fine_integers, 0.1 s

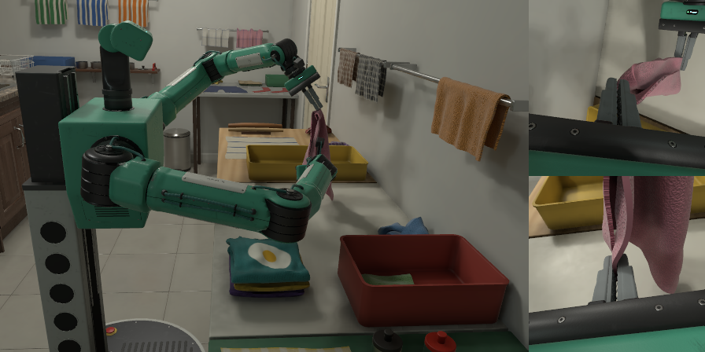R 622 183 111, 3 92 -39, 100 0 7, 3. L 645 222 335, 56 -26 -79, -81 0 -58, 2. Base. Camera 315 -1192 610, 11 93 -34, 99 -10 3
62191,18290,11096,-14840,-15441,-10533,330,64472,22179,33486,-18586,20325,-8790,233,0,0,0

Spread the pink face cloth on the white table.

62863,15777,11978,-15454,-16288,-10247,359,64924,22126,33468,-18593,20312,-8787,326,0,-5,5
